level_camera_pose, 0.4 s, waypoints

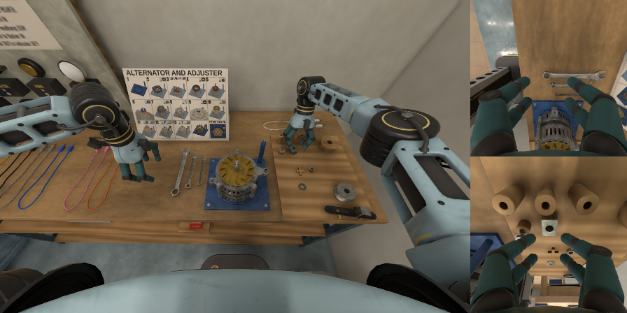R 251 514 425, 0 94 -35, 100 0 0, 36, tips 18 -27 131, 19 26 131, -19 26 131, -19 -26 131. L -258 413 253, 0 100 1, 1 -1 100, 55, tips 19 35 132, 19 -36 131, -19 -35 131, -19 35 131. Base. Head 0 54. Camera 577, 0 82 58, 100 0 0
R563629356500594465600500500036t500500500i500500500m500500500r500500500 L435603313500600501501499600055t500500500i500500500m500500500r500500500 B500500500 E500500

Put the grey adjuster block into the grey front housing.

R563630356500594466600500500034t500502500i500496499m500497499r500504499 Lt500501500
